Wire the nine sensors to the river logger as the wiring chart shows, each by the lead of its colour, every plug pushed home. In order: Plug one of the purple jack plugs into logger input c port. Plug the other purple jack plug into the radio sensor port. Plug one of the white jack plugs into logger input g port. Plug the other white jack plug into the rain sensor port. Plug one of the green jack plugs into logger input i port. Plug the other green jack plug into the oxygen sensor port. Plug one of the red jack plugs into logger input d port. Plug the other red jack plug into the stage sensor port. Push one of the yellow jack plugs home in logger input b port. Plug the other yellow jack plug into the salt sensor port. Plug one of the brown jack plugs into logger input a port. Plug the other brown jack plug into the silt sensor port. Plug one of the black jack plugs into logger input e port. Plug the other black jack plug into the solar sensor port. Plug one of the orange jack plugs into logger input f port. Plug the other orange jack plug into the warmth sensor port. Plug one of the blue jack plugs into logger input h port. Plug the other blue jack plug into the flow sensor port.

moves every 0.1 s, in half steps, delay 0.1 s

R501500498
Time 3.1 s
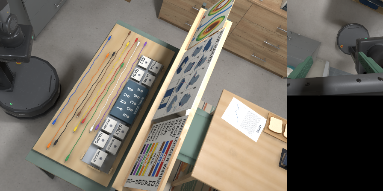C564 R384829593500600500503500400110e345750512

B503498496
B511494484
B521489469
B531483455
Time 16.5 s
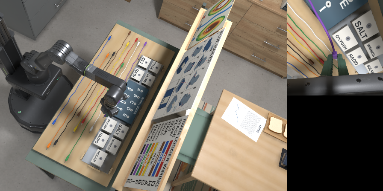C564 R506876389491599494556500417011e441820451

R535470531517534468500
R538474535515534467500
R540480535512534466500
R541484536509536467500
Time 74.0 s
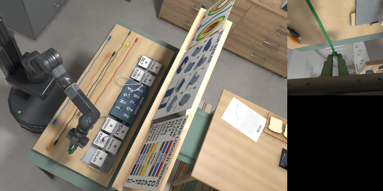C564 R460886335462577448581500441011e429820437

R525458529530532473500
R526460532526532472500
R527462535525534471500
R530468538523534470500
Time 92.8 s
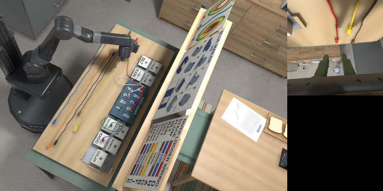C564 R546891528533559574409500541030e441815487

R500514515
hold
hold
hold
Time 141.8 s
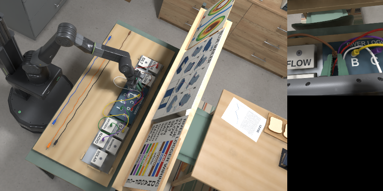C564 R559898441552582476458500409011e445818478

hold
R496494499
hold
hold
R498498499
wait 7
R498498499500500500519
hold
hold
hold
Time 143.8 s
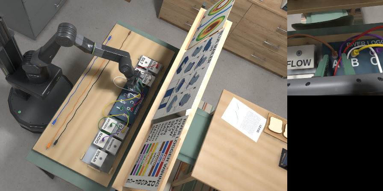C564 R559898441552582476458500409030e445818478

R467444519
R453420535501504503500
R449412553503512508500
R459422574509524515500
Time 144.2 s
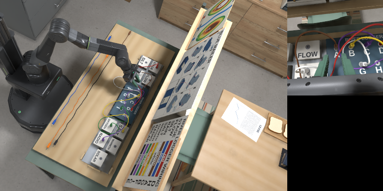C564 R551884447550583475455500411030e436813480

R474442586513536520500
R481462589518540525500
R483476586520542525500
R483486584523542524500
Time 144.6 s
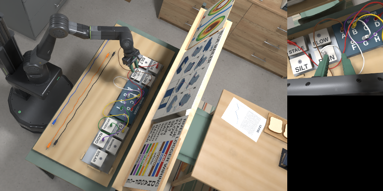C564 R545873466530592474433501425030e435812486

R485492585525542523500
R484496582529540520500
R485500580531540519500
R484500578532540517500
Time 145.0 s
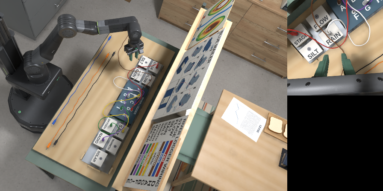C564 R543871484508599487413501450030e444818492

R486502576534538516500
R486502576538536513500
R487504575539536509500
R487508570540536508500
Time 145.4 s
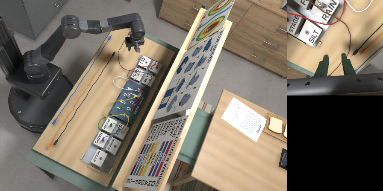C564 R540872501497599512403500477030e449821494

R488510568541536506500
R488514566542536504500
R489516565541536499500
R490520563543534496500
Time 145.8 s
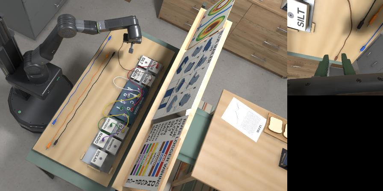C564 R538875516501591541400500504030e444818492

R488522562543534494500
R491526561542534491500
R490532563541532489500
R486548572538530487500
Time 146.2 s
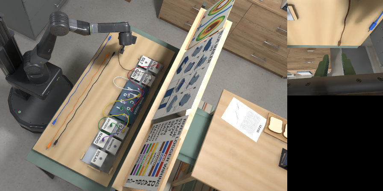C564 R536881530520573565404500529030e435812490

R486560576531528487500
R489558565518518492500
R490546546508508497500
R493524523
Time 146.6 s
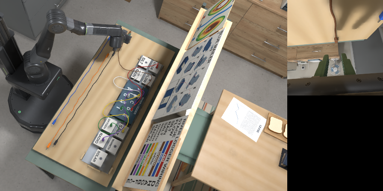C564 R534893545536559573410500544030e431811492

R495506507
hold
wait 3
R499500497
hold
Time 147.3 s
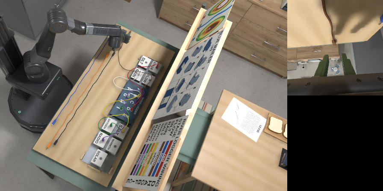C564 R533895547536558573410500544030e432811494

hold
R498500499500500500496
R503508510500498500500
R510518523
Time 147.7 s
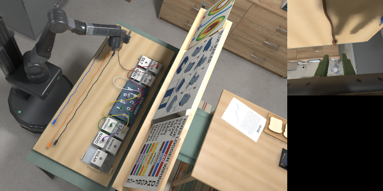C564 R534895547536558573410500544030e432811494

R517532537500498500500
R520540542501496498500
R516536535
R511524522
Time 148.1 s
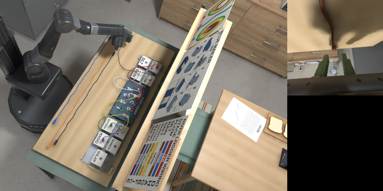C564 R538903556534558574409500542030e439816498

R503516514
R501510509
hold
R498500499
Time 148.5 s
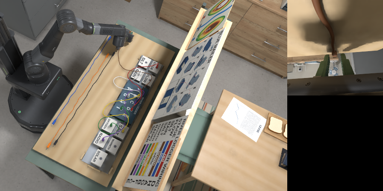C564 R539907559534558574409500542026e443818500

R498498499500500500474
hold
hold
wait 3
R500474494
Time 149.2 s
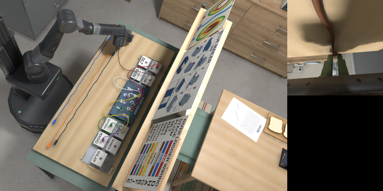C564 R539907559534558574409500542011e443819500

R503448488497496501500
R505428483484486507500
R507420477472478510500
R507430477466474510500
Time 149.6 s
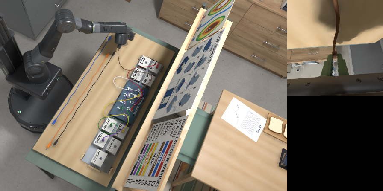C564 R540898556529562573407500537011e441817499

R505446476463470511500
R503456475462470508500
R499458471461470506500
R490460466462468504500
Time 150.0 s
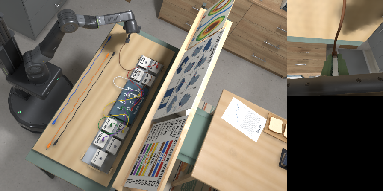C564 R542885551510582557401500516011e445820502

R483462463461468501500
R477464456461468500500
R474466453462466498500
R482470449464466494500
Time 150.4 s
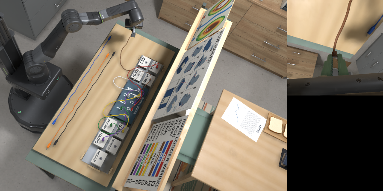C564 R539876543498595531400500493011e448824506

R489474448464466492500
R498478445465466490500
R508482447466464488500
R517484447467464487500
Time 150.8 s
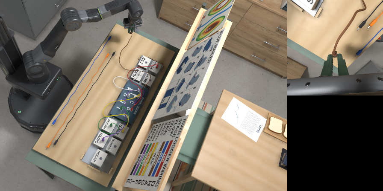C564 R537870531499600504405501468011e448824508

R526488446469462485500
R536492448473462482500
R544496449473462481500
R554500453475462477500
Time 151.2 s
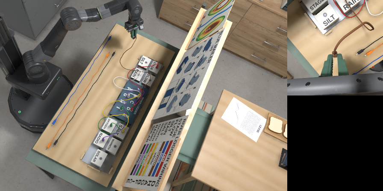C564 R543868519512598483418500442011e447823509

R562506454479462477500
R559514450481460477500
R553524448482460475500
R544548444486464475500
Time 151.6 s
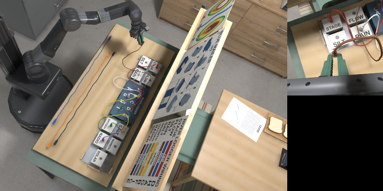C564 R556870509534590473439499421011e446822506

R537570446491470479500
R525578458496482488500
R514572476
R507554488
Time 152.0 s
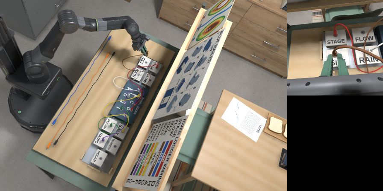C564 R565883498552582476457500410011e445820500

R502534494500500500500
R499514497
hold
hold
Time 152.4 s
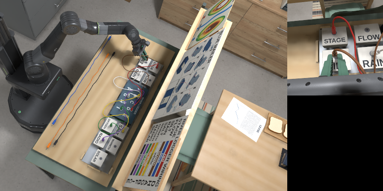C564 R567892496552582476458500409011e447821500

hold
R496504499
R496510499
R497514497
R497518497
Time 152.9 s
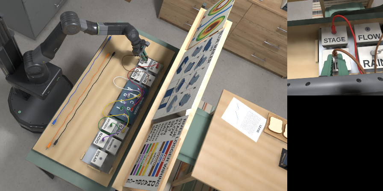C564 R566893496552582476458500409011e448821500

R498522499
R496526500
R496532499
R496532499
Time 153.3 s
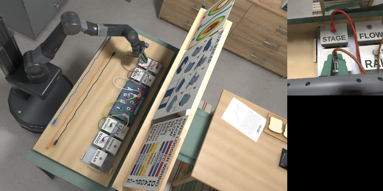C564 R566897496553581475458500409011e448822500

hold
R496516499
R496506499
R496498499
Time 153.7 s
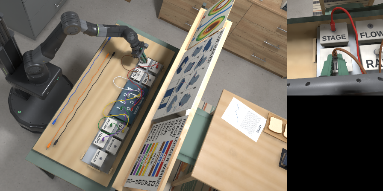C564 R566898496554580475458500409011e449822500

R496496499
hold
hold
R496496500500500500519
hold
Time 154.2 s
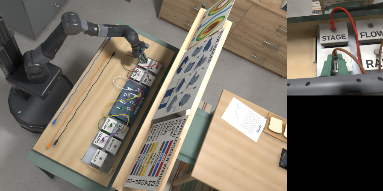C564 R567898496552582476458500409011e449822500

hold
hold
hold
R498496499
R493486501
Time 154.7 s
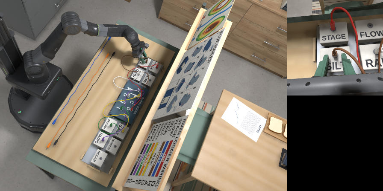C564 R566898496552582476458500409030e449822500

R480468507
R462444515501504503503
R445420519502510505500
R443418518506520511506
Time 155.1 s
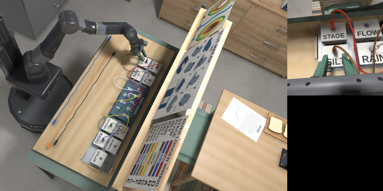C564 R562891498551582475457500410033e444819500

R449432509512532518500
R457452504514540523504
R459464501516542524500
R455474499520540521505
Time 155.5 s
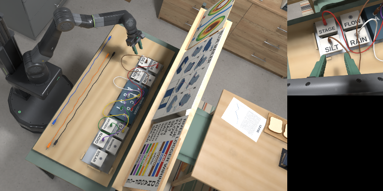C564 R551876501535589472438500421043e440817501

R451480498522540520500
R451486499524540521505
R451494499527540519500
R451498498528538516503
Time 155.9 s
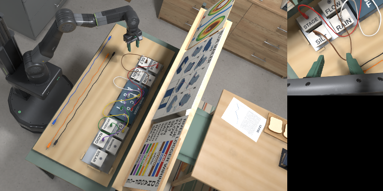C564 R541872501514597481417500444053e442818500

R451498498529536514500
R453502498532536513500
R457506500534536512500
R457508500535534510500
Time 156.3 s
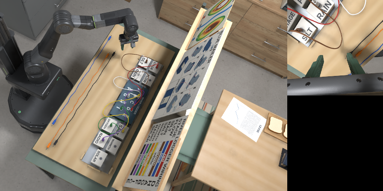C564 R531872501500600501405501470056e438815495

R459510501536534506500
R461514500535534503500
R464516498536532502500
R468520500537530500500
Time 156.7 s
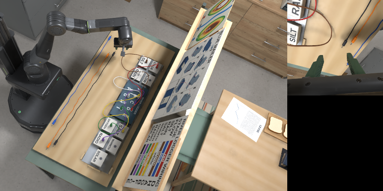C564 R523875501499596528400500496056e430810488

R470522499538532496500
R473524498537532493500
R473524498536530491500
R470532499536530491500
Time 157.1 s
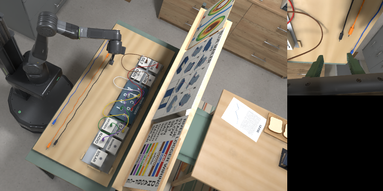C564 R516881501512584553402500521056e420806482

R467544497535530488500
R467552497528524490500
R470552499516512493500
R478538500505504498500
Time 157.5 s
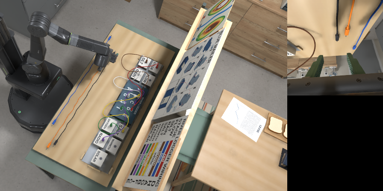C564 R510890501531566568409500541056e413803479

hold
hold
hold
hold
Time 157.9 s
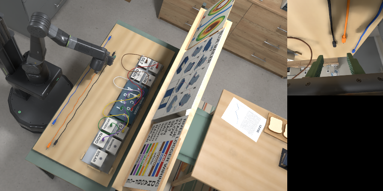C564 R507895501533564569410500543056e413803479

R498500499
R500500500500500500467
R502504505
R504510512503500499500
R509520521508500497500
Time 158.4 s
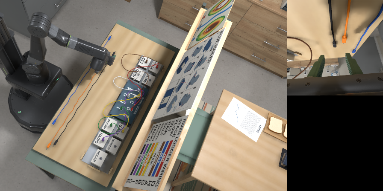C564 R508896502533564569410500543039e413804479

R513528527511498494500
R515530528509498495500
R513530527505500498500
R508526523
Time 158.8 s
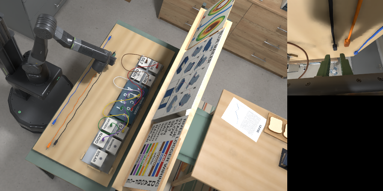C564 R511902507534559573409500542023e420806479

R506522517503500499500
R502514512
R501510507
hold
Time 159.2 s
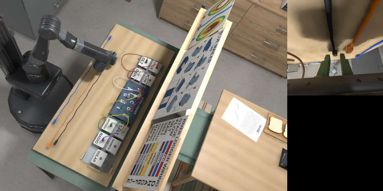C564 R512907511534557574409500542023e425807479

hold
R498498499500500500477
hold
hold
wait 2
